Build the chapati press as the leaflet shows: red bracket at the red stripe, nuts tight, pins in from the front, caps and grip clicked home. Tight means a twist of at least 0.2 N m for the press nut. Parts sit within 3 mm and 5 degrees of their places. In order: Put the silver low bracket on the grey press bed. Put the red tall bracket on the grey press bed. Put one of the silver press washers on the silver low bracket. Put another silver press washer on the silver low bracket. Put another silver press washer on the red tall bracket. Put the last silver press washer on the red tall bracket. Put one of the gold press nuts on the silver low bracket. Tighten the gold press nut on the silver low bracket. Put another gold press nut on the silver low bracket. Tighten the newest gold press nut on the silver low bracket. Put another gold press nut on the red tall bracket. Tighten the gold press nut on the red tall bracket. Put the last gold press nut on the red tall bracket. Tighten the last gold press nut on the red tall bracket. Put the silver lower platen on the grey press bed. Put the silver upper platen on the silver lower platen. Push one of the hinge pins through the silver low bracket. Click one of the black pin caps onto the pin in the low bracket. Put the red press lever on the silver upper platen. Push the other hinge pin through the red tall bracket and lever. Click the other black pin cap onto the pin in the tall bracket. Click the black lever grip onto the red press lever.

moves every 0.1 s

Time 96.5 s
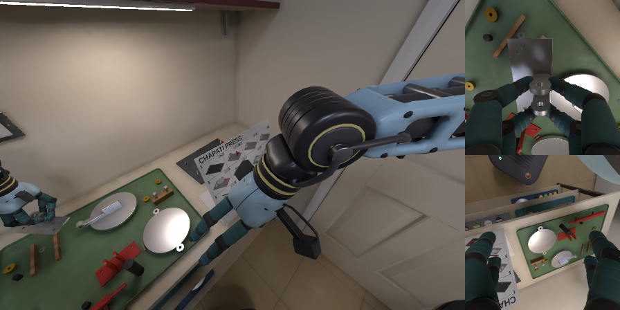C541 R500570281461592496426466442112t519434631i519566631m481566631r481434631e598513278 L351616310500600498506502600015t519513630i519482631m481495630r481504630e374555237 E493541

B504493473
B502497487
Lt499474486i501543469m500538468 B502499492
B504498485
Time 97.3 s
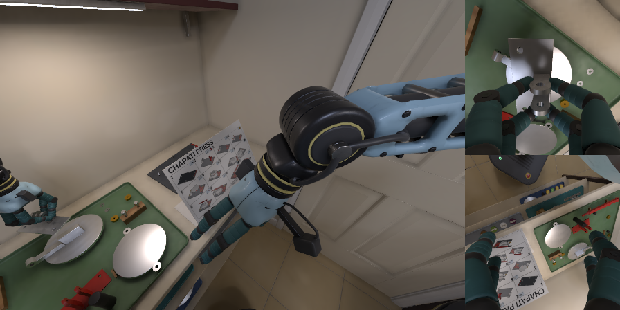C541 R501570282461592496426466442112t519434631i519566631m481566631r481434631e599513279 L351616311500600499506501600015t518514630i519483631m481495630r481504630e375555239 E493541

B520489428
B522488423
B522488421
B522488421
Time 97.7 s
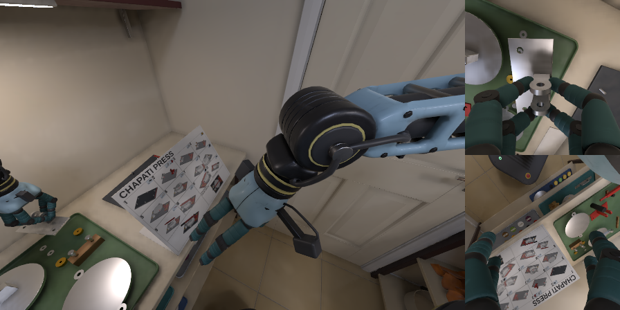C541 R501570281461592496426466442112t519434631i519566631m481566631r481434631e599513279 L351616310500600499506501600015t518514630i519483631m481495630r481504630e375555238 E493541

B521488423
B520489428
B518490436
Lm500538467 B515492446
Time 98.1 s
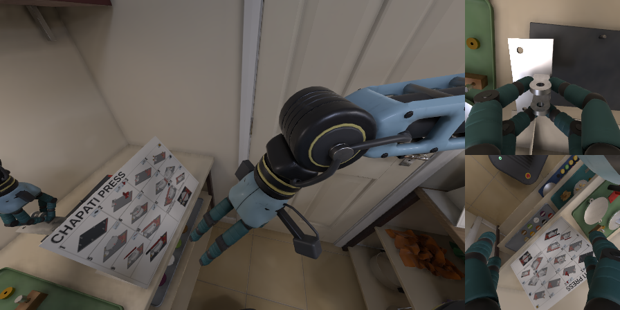C541 R501570281461592496426466442112t519434631i519566631m481566631r481434631e598513278 L351616310500600498506502600015t518514630i519483631m481495630r481504630e374554237 E493541

B512494457
B508496470
B505498484
hold
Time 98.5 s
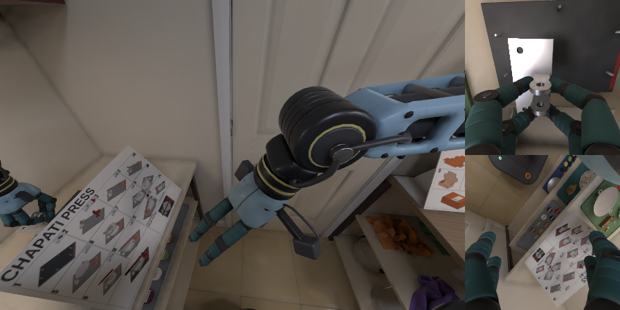C541 R500570281461592496426466442112t519434631i519566631m481566631r481434631e598513278 L351616310500600498506502600015t518514630i519483631m481495630r481504630e374554237 E493541

hold
hold
hold
hold
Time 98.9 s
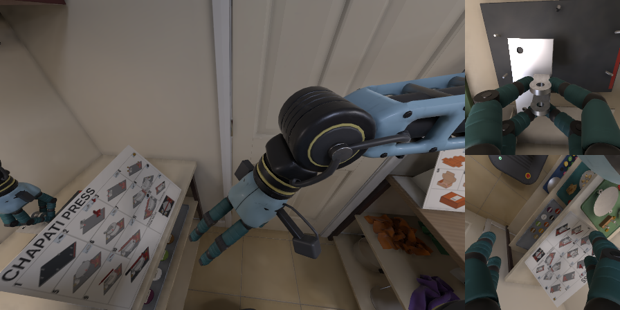C541 R501570281461592496426466442112t519434631i519566631m481566631r481434631e598513279 L351616310500600499506501600015t518514630i519483631m481495630r481504630e375555238 E493541

E503500
E518501
Lt501474487m499538466 E545503
E579506
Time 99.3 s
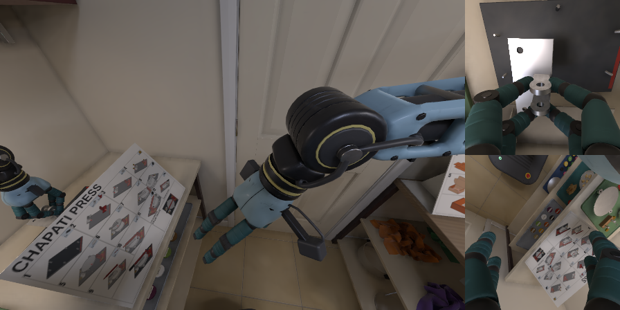C541 R504570281461592498422466447112t519434631i519566631m481566631r481434631e601513273 L356616319500600499512501599015t518514630i519483631m481495630r481504630e375554245 E496541

E612509
Lm500537468 E637510
Lm500536468r500464468 E650511
E651511
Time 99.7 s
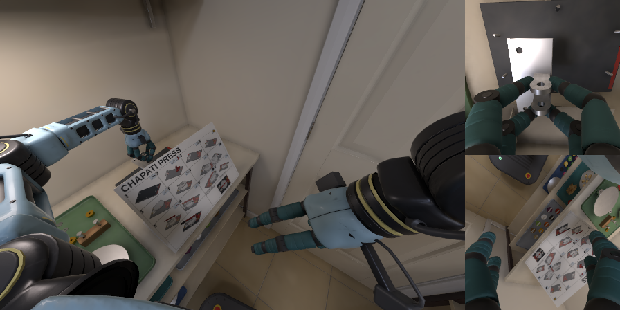C543 R529569273465592517406466491112t519434631i519566631m481566631r481434631e610512219 L419615378500600499559501581015t519514630i519483631m481495630r481504630e399554305 E526543

Lm500535468r500465468 E639511
Lr500466469 E616509
Lm500534468r500467469 E583506
Lm500533469
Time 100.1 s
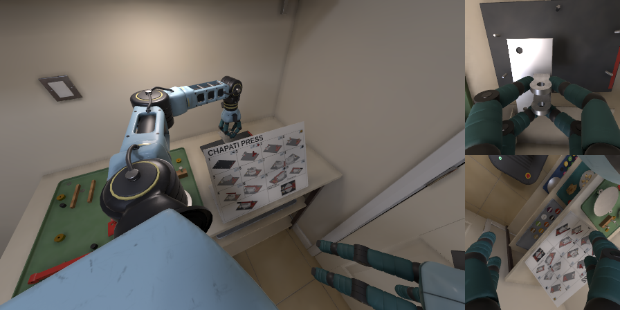C545 R548569254478592532415466540112t519434631i519566631m481566631r481434631e590511166 L505614400499600499591501540015t519514630i519483631m481495629r481504629e451553346 E556545

Lm500532469r500468470
Lm500531470r500469470
Lm500531471r500470471
Lm500530472r500471472
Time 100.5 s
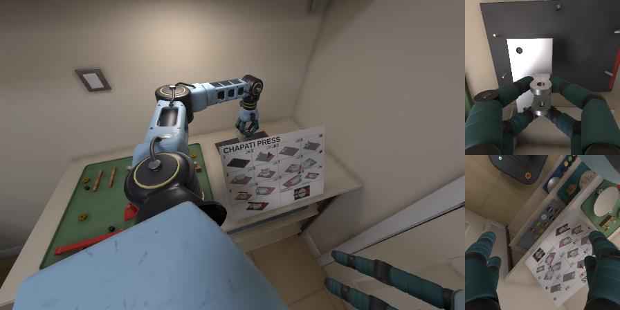C546 R549569250481592534418466546112t519434631i519566631m481566631r481434631e585511159 L517614399499600499594501534015t519514630i519483631m481495626r481504626e460553349 E560546

Lm500529473r500472473
hold
L494502498m500530474r500471475
L482513498499500500500m500531475r500470476
L469523497499499500500m500532475r500469476
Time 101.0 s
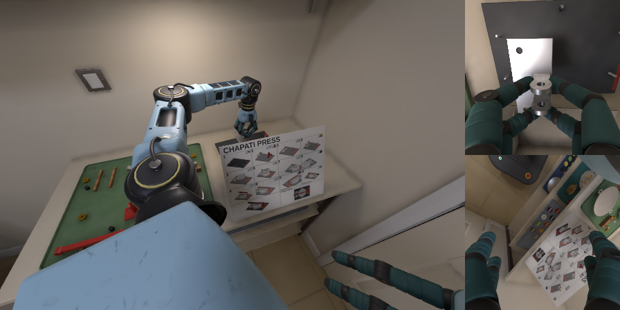C546 R549569250481592534418466546112t519434631i519566631m481566631r481434631e585511159 L514617399499600499594502534015t519514630i519483631m481495626r481504625e459553349 E560546

L461530497498499500500m500533475r500468476
L459531497r500467475
L463531497499499501500m500534474r500466475
L471529497499499501500m500535473r500466474
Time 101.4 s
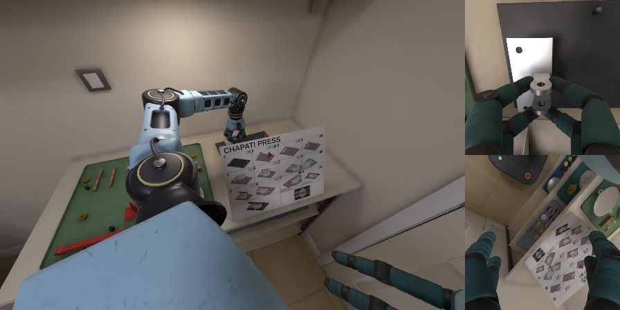C546 R549569250481592534418466546112t519434631i519566631m481566631r481434631e585511159 L502628398499600497594502535015t519514630i519483631m481495627r481504627e451554347 E560546

L482527497r500465473
L491523498m500536472r500465472
Lm500535471
L499506499m500536471r500464471
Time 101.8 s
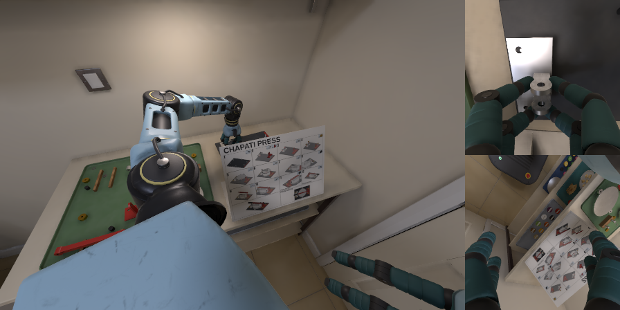C546 R549569250481592534418466546112t519434631i519566631m481566631r481434631e585511159 L499635398498600496594503535015t519514630i519483631m481495628r481504628e450555346 E560546

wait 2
L500498498
Li501542469m500537470
L500498499499500499500
L500498499498500498500
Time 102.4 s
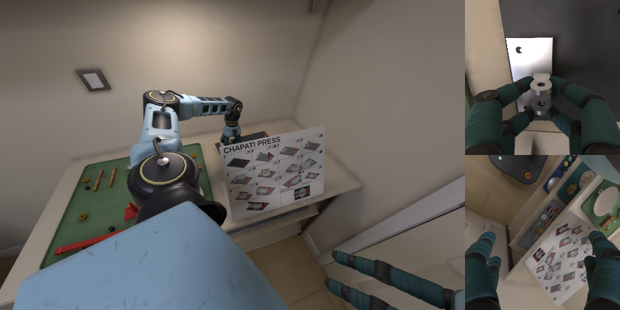C546 R549569250481592534418466546112t519434631i519566631m481566631r481434631e585511159 L499635398498600496594503535015t519514630i519483631m481495629r481504629e450555346 E560546

L500499499497499498500
L500500498
L500502498498500499500
L500504499
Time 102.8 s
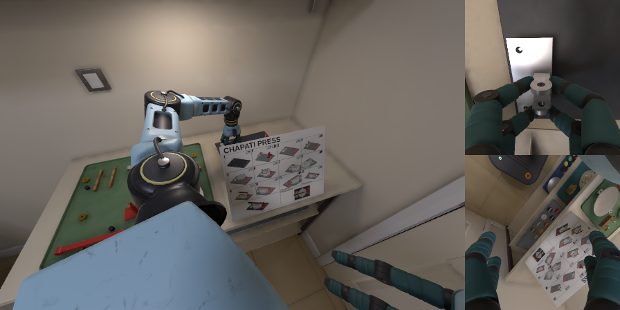C546 R549569250481592534418466546112t519434631i519566631m481566631r481434631e585511159 L499636398500600493593502536015t519514630i519483630m481495629r481504629e451556346 E560546

L499505499
L500505499
L500505498
L500506498
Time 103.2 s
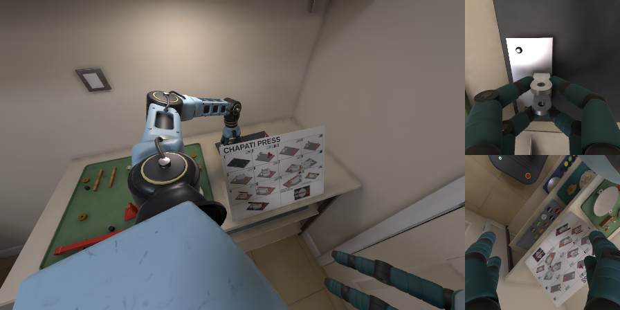C546 R549569250481592534418466546112t519434631i519566631m481566631r481434631e585511159 L499638398501600492594502535015t519514630i519483630m481495629r481504629e452556347 E560546

L499506498
L499506499
L499505499
L500505499i501542469
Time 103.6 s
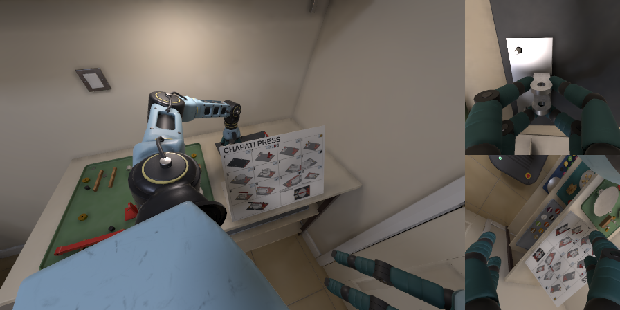C546 R549569250481592534418466546112t519434631i519566631m481566631r481434631e585511159 L499640398501600492594502535015t519514630i519483630m481495629r481504629e453557347 E560546

L500505498
L500505498i501542469
L500504499i501542469
Li501542469
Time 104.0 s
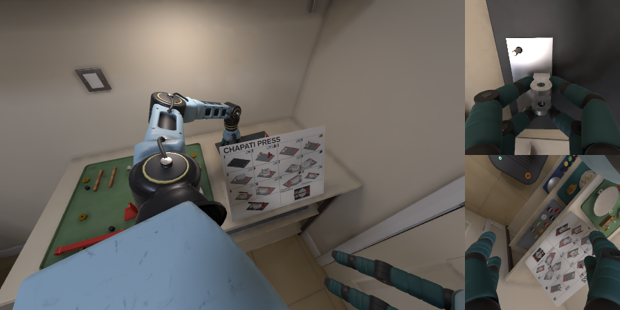C546 R549569250481592534418466546112t519434631i519566631m481566631r481434631e585511159 L499642398501600492594502535015t519514630i519483630m481495629r481504629e454557347 E560546

L500498499t499474486i501542469
Li501542469
Li501542469
Li501542469
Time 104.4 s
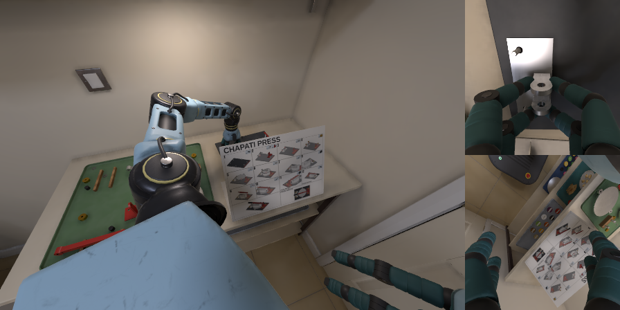C546 R549569250481592534418466546112t519434631i519566631m481566631r481434631e585511159 L499642398501600492594502535015t518514630i519483630m481495629r481504629e454557347 E560546

Li501542469
Li501542469
L500499498t500479490i501534479m500530479r500471479
Lt500493497i501513495m500511494r500489494
Lt500501500i500499500m500499500r500501500
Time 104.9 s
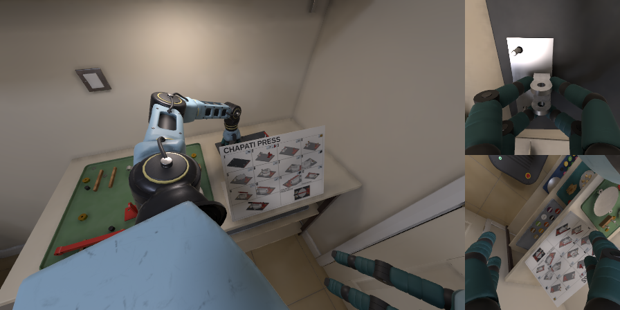C546 R549569250481592534418466546112t519434631i519566631m481566631r481434631e585511159 L499642398501600493594502535017t518515631i519482631m481494629r481505629e453557347 E560546

Lt500503500i500497500m500497500r500503500
Lt500505500i500495500m500495500r500505500
Lt500516500i500484500m500480501r500521501
Li500484500m500479501r500521502
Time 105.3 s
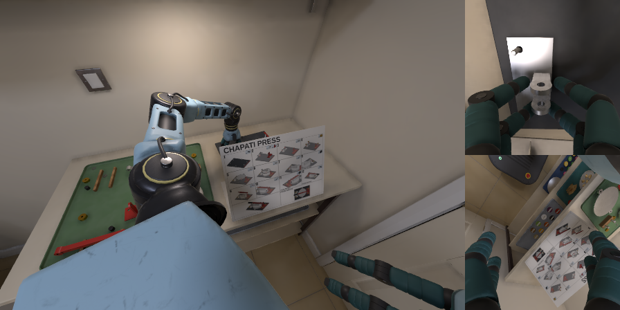C546 R549569250481592534418466546112t519434631i519566631m481566631r481434631e585511159 L499642398501600492594502535036t518525631i519473631m481484630r481516630e453557347 E560546

Lt500509500i500492500r500518501
Li500499500m500491500
Lt500499500i500503500
Lr500502500
hold
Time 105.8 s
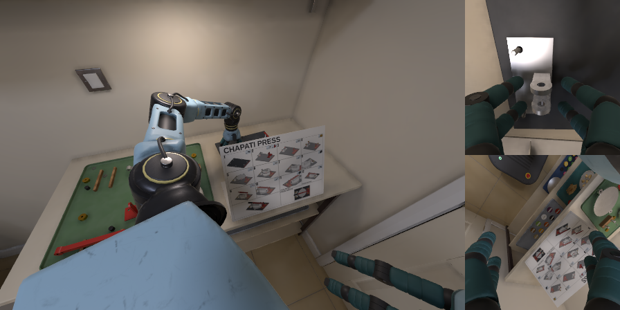C546 R549569250481592534418466546112t519434631i519566631m481566631r481434631e585511159 L499642398501600492594502535045t518530631i519470631m481471631r481529631e454557347 E560546

Lm500499500
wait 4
L500499498
hold
hold
hold
L500483499t500501500i500499500m500499500r500502500
L499466500
L499449500
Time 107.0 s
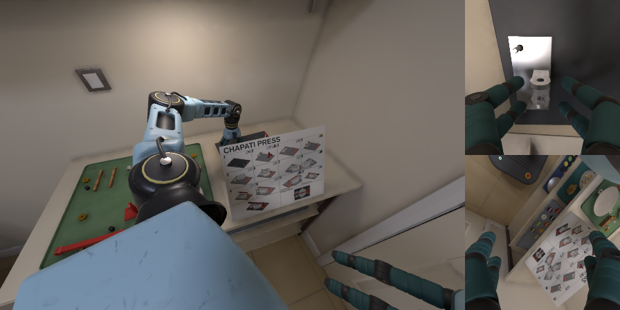C546 R549569250481592534418466546112t519434631i519566631m481566631r481434631e585511159 L499638398501600493594502535045t518531631i519469631m481470631r481530631e452556347 E560546

L499445499
L499458498
L499477498
L499492499
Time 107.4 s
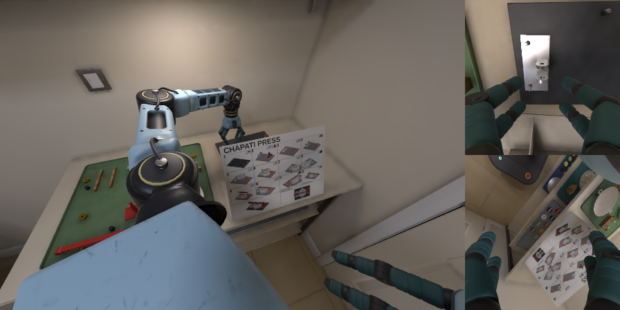C546 R549569250481592534418466546112t519434631i519566631m481566631r481434631e585511159 L499624398501600493594502535046t518531631i519469631m481469631r481531631e448554346 E560546

hold
hold
hold
B498501500
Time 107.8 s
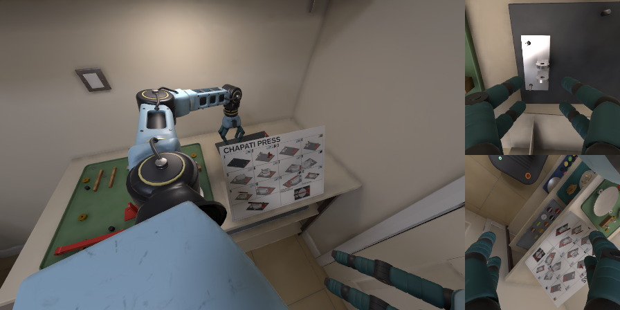C546 R549569250481592534418466546112t519434631i519566631m481566631r481434631e585511159 L499623398501600492594502535046t518531631i519469631m481469631r481531631e448554346 E560546

B492502501
B484504501
B474506502
B465509503
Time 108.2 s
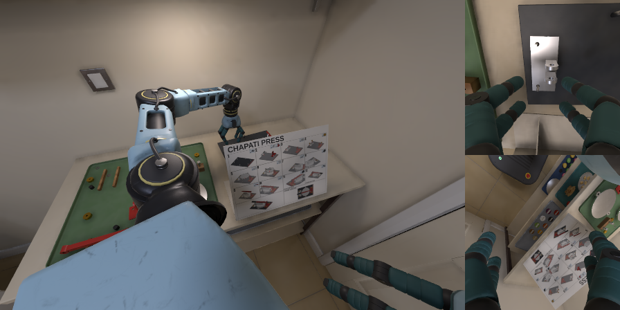C546 R549569250481592534418466546112t519434631i519566631m481566631r481434631e584511159 L498624398500600492594502535046t518531631i519469631m481469631r481531631e446554345 E560546

B457511504
B451513504
B444514504
B439515505
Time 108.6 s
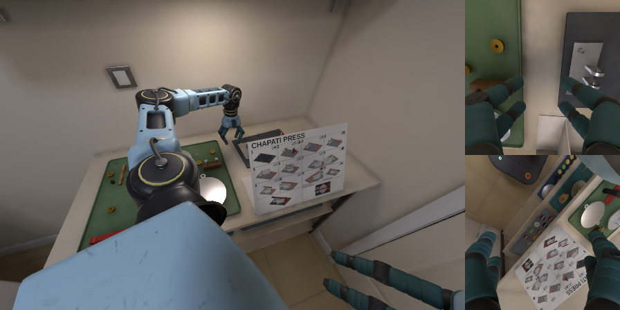C546 R549569250481592534418466546112t519434631i519566631m481566631r481434631e585511159 L498623398501600492594502535046t518531631i519469631m481469631r481531631e448554345 E560546

B434517505
B431518506
B429518506
B429518506
